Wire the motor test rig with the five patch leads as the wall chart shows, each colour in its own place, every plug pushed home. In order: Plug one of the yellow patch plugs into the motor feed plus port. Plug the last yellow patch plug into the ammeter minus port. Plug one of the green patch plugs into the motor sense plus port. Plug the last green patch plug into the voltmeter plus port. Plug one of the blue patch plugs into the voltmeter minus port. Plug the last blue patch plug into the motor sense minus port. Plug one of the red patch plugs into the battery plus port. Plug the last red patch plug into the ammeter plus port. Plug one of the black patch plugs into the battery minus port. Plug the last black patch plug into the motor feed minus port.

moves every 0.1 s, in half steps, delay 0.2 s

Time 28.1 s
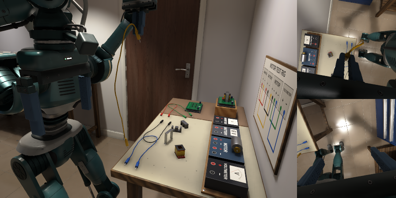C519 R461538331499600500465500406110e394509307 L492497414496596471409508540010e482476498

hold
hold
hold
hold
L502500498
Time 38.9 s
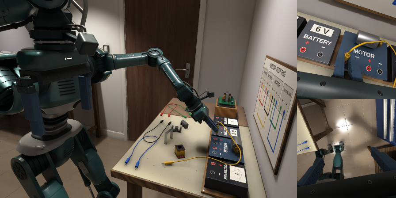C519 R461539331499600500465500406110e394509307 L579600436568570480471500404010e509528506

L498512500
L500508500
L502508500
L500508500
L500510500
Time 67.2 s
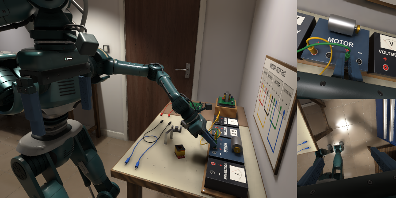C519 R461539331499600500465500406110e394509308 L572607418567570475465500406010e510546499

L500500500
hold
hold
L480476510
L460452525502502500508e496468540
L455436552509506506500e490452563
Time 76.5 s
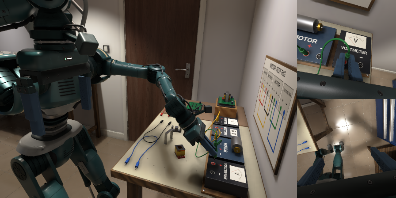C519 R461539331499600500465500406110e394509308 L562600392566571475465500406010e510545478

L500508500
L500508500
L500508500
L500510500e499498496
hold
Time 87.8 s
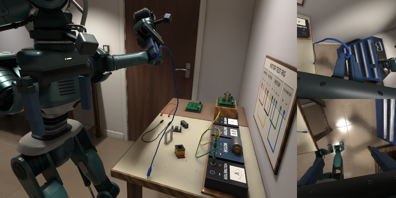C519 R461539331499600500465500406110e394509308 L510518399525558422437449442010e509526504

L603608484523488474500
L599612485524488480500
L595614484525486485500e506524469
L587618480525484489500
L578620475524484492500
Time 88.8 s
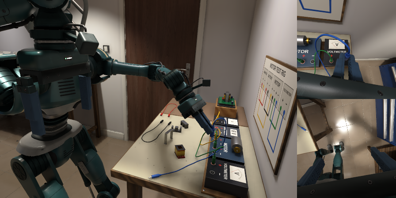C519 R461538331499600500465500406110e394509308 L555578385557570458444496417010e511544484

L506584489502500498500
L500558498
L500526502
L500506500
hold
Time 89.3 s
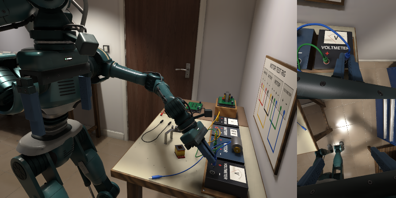C519 R461539331499600500465500406110e394509308 L557599381559571462446500416010e508555475

hold
hold
L498512502e500500500
L496524501e498504500
L498522502
L498514500
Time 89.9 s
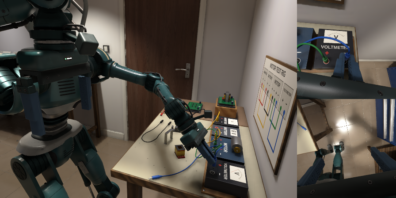C519 R461538331499600500465500406110e394509308 L557600381559571462446500416010e508556475

L500508500
L500506500
L500510500
L500510500500500500500
hold
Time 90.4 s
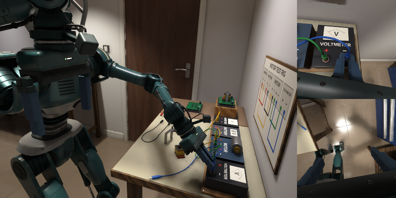C519 R461539331499600500465500406110e394509308 L557604381560570462446500416010e507557475

L500508500
hold
hold
L500514500
L500522500
L500526500
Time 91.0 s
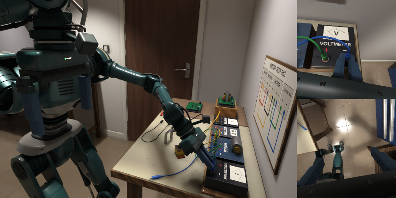C519 R461538332499600500465500406110e394509308 L557605381560570461446500416010e507557475

L500528500
L500530500
hold
L500516500
L500508500
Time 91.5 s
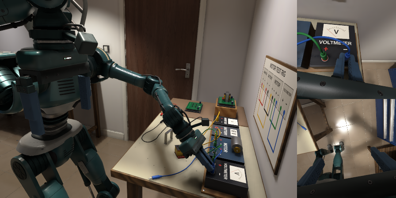C519 R461538332499600500465500406110e394509308 L557607381561569461446500416010e506559475

hold
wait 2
L500502500
L500498500
hold
L500496500500500500512
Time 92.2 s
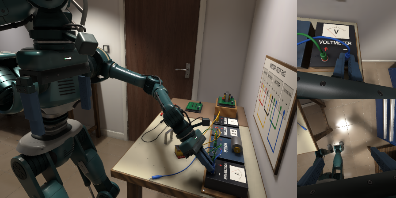C519 R461538331499600500465500406110e394509308 L557607381560570461446500416010e507559475

hold
hold
hold
hold
hold
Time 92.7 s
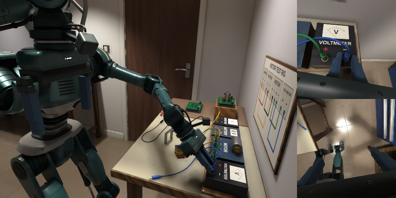C519 R461538331499600500465500406110e394509308 L557607381560570461446500416022e507559475

L481478513
L463454523502498502500
L449442529503492517500e513466525
L446444528506486532508e512460511
L449456523508480542500e507464493
L452470517509478549500e502478480
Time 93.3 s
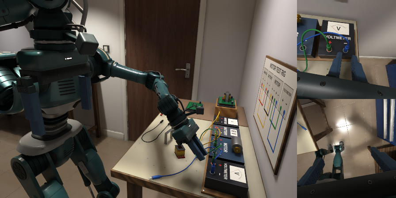C519 R461539332499600500465500406110e394509308 L549597386555575465449497414023e508555479

L453482513508478551500e499486473
L455494512508478551500
L458500508508476551500
L460508504510476551500
L465514503510478551500
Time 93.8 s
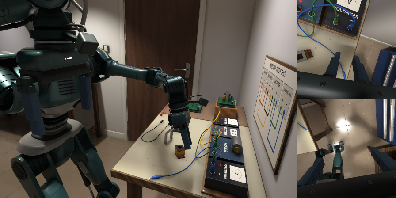C519 R461538331499600500465500406110e394509308 L536591390522595479473485405030e509549475

L467518504509478549500
L469520504509478549500
L471524502509478549500
L473530501509478549500
L476534499507478546500
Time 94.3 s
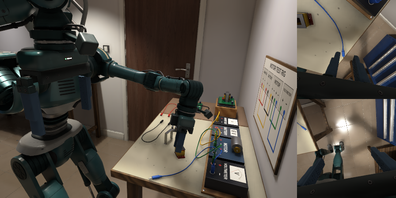C519 R461538331499600500465500406110e394509307 L526595391478597487501487401030e507552466

L478536500506480542500
L480538500507484536500
L486540499505488527500
L492538500503492517500
L496524501
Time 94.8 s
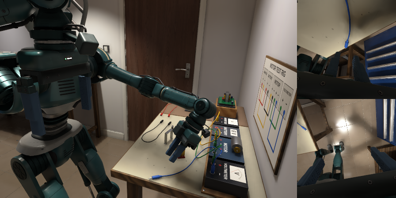C519 R461538331499600500465500406110e394509308 L520605390444582486522498402030e501556456

L500508500500498502500
hold
hold
hold
L500500500
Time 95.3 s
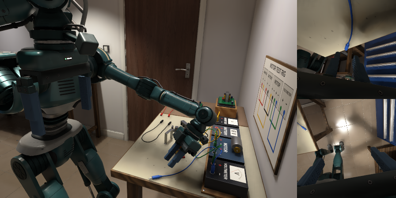C519 R461539331499600500465500406110e394509308 L519609391440578484525500403030e499557452

L494504499
L483514495
L471522492
L463530491
L465534491
L471536492
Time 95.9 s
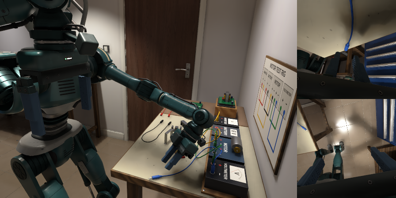C519 R461539331499600500465500406110e394509308 L516612390440579485525500403030e499561454

L481536494e495514503
L489532496
L494524499
L496518499
L498510500
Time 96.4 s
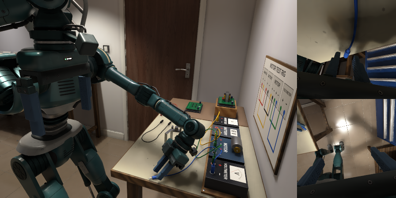C519 R461539331499600500465500406110e394509308 L509621388440579484525500403030e497567456

L500506500
hold
hold
L500508500502500498470
hold
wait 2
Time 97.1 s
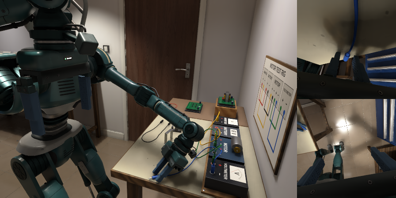C519 R461538332499600500465500406110e394509308 L509623387440579484525500403028e497567455

hold
hold
L501492504
L505466507
L515436509499502494500
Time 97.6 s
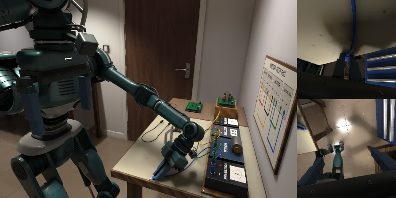C519 R461539331499600500465500406110e394509308 L509623387441579484525500403010e497567455

L529420516498506481500
L543418521498510467500
L550426524498514457500
L554438527497516453500
L554448527496516450500e526458546
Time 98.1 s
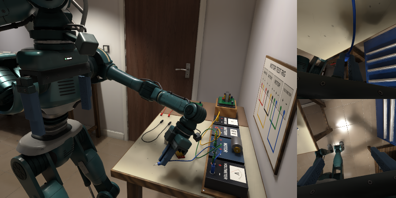C519 R461538331499600500465500406110e394509308 L515607391452587486521496402010e503561463

L552456525496516450500
L553462523497514451500
L555466523498514449500
L557470523498516449500
L557474521497516451500
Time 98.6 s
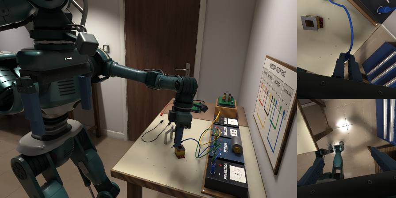C519 R461539331499600500465500406110e394509308 L529593398495599488502488401010e509551475

L559474522497516451500
L565478523496516448500
L571482524496516448500e502488551
L577490523496514450500e499498547
L586502521497514451500e496510542
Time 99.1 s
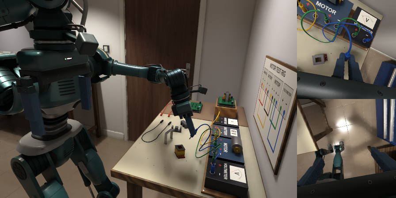C519 R461539331499600500465500406110e394509308 L546585404540590483481490402010e510547487

L580524516498514457500
L563548510497512465500
L540560506496508477500
L518556502498504487500
L506540499
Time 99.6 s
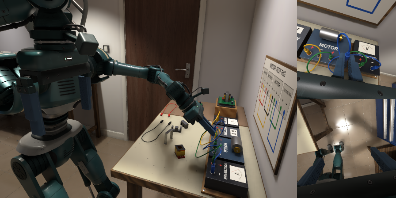C519 R461539331499600500465500406110e394509308 L566589409571566474466499406010e509551497

L500520498
hold
hold
hold
L500510500500476500500
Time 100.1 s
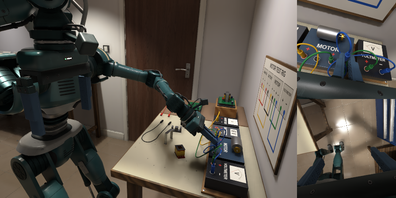C519 R461539331499600500465500406110e394509308 L569598409574561472464500407010e508556497

L502520500500452500500e501512435
L500522498500448498500
L498516500500456498500
L498510502500474500500
L500502502500490500500
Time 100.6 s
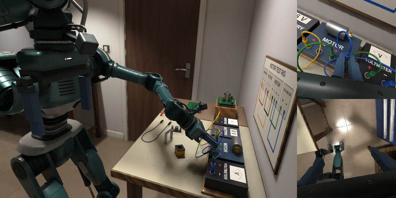C519 R461539331499600500465500406110e394509308 L569601409579561495494500400010e508558486

hold
hold
L498504500
L498506500
L500508500
L500508500
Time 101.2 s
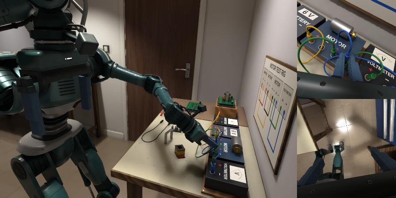C519 R461539331499600500465500406110e394509308 L569602409579561502503500400010e507560481

L500508500
L500508500
L500510500
L500512500
hold
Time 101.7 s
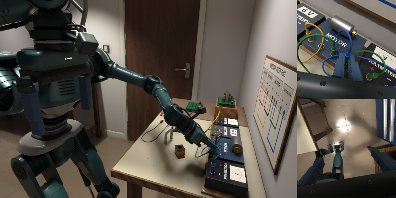C519 R461538331499600500465500406110e394509308 L569604409579561502502500400010e507561481

L500508500
hold
hold
L500514500
L502522500
L502524500
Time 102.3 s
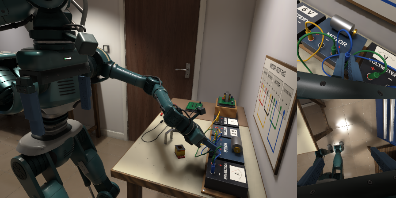C519 R461538331499600500465500406110e394509308 L569605409579561502503500400010e507561481

L502528500
L502530500
hold
L502516500
L502510500
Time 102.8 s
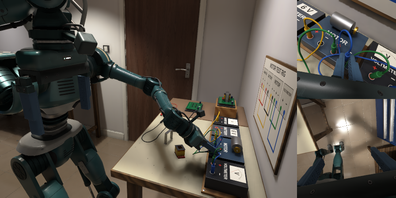C519 R461538332499600500465500406110e394509308 L569607409580560502503500400010e506563480

L500508500
hold
hold
L500502500
L500498500
L500496500
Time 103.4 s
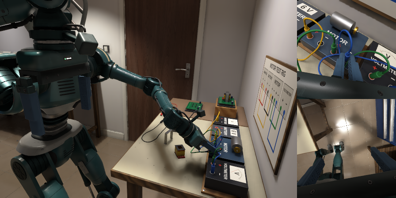C519 R461538331499600500465500406110e394509308 L569607409580560502503500400010e506563480

L500496500500500500512
hold
hold
hold
hold
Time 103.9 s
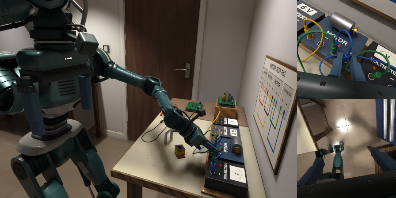C519 R461538331499600500465500406110e394509308 L569607409579561502502500400022e506562481

hold
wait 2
L496496501
L475480503
L453460511500500502500e508482524
L440448535495496505500e509478549
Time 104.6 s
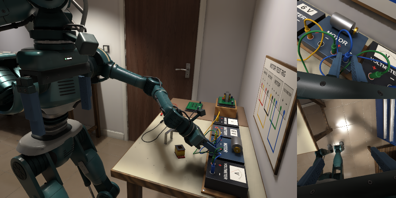C519 R461539331499600500465500406110e394509308 L568606409579561502502500400022e506562481

L439446563489492512508e506482573
L447458592486486520500e498490593
L458472608480480527500e489488606
L467484616475478532500e478488614
L473490617473474535500e467490616
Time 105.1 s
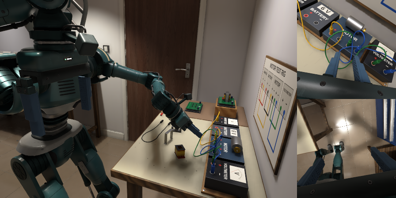C519 R461539331499600500465500406110e394509308 L554594422574568501508493401030e507558497

L477494618470472539500e457484616
L479498616467470542500e447480612
L482502615467470544500e441472605
L484502611467470544500
L487502609467470544500
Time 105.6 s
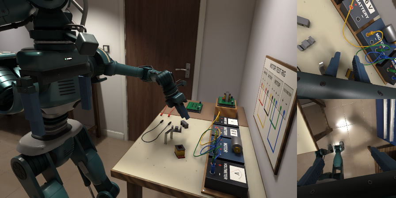C519 R461539331499600500465500406110e394509308 L546591453548588494536474410030e497554528

L487504608467470544500
L489506608465470542500
L491508608465470542500
L491512608467470542500
L493514609470472541500
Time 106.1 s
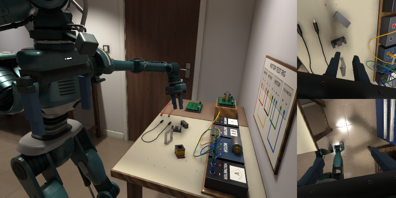C519 R461539331499600500465500406110e394509308 L542593484514595472570471435030e479545550

L493518611470474539500
L493520611471476535500
L493524609475478532500
L494530605480482529500
L496534593484486521500
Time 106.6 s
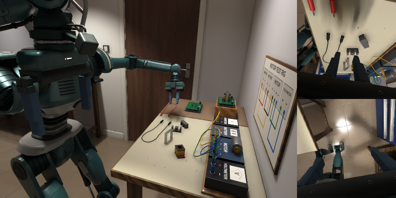C519 R461539331499600500465500406110e394509308 L540597514491583445592486463030e471541555

L497538579489490516500
L497540555494494511500
L498538532497496506500
L499524514
L499508504502500502500
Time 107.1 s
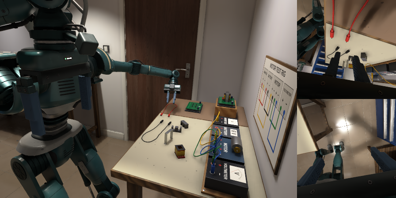C519 R461538331499600500465500406110e394509308 L538606537484571431597499476030e478550550

hold
hold
L499512484
L494526468
L492536460500502500500
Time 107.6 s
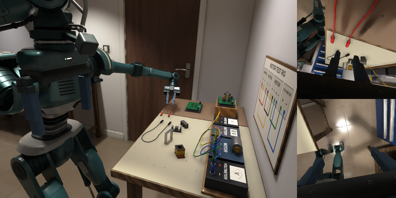C519 R461539331499600500465500406110e394509308 L538609539484571431597500477030e480552548

L492542460
L494544468
L496538481
L498530489
L501520496
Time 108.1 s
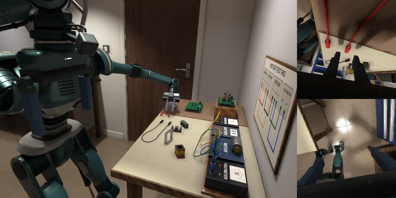C519 R461539331499600500465500406110e394509308 L536619530483571431597500476030e477554549

L500510500e505498497
hold
hold
hold
L500502502500500500470
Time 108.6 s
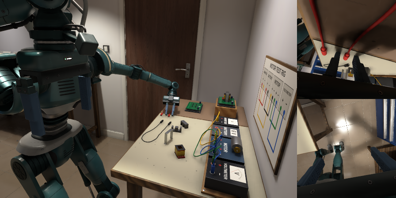C519 R461539331499600500465500406110e394509308 L536623528483571431597500476030e478556548

hold
hold
L498502500
hold
hold
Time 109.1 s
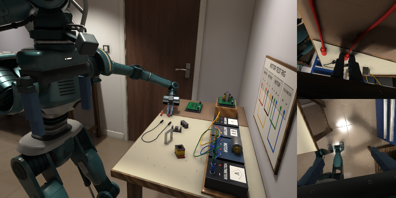C519 R461539331499600500465500406110e394509308 L536623529484571431597500476011e478556548

L501488494
L507462487
L518440469504508493500
L531432445510518480500
L538430430514530468500
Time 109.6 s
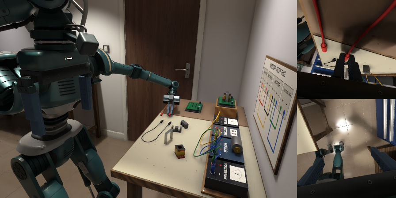C519 R461539332499600500465500406110e394509308 L537620527483571431597500476010e477554549

L536426432518538459500
L530426439522542451500
L527430448522544449500
L528440452522546451500
L529448455522544451500
